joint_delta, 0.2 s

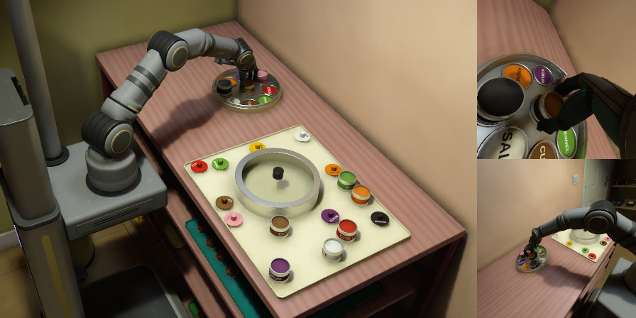R joints -20 50 -2 70 23 26 -33, 622 233 37, 0 0 -100, 83 56 0, 58, tips 13 4 105, 18 74 106, 3 74 105. Torso joints 525. Base. Camera -244 -1098 1141, 40 62 -67, 86 -50 5

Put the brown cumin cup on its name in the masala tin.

R482483469495524526494501t500500500i500500500m500500500 B500500500
